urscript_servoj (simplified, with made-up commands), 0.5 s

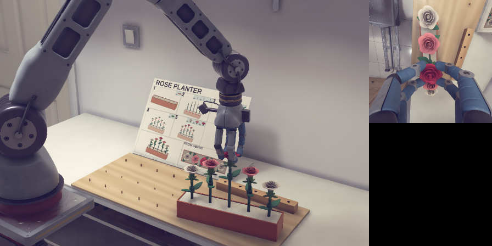R joints 38 29 108 0 41 -48, 650 -332 228, 2 -2 -100, 99 17 2, 15, tips 21 -14 145, 18 16 145, -18 17 145, -18 -18 145. Torso joints 499. Base. Camera -416 -927 802, 76 53 -37, 57 -82 0
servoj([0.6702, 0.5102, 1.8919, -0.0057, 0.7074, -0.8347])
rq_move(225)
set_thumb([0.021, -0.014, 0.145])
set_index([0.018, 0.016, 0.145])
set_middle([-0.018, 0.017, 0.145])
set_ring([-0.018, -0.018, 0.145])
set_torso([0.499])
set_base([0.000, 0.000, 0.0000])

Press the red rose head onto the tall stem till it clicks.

servoj([0.6704, 0.5211, 1.8957, -0.0058, 0.6925, -0.8348])
rq_move(224)
set_thumb([0.021, -0.015, 0.145])
set_index([0.018, 0.016, 0.146])
set_middle([-0.018, 0.017, 0.146])
set_ring([-0.018, -0.018, 0.146])
set_base([0.000, 0.000, -0.0003])
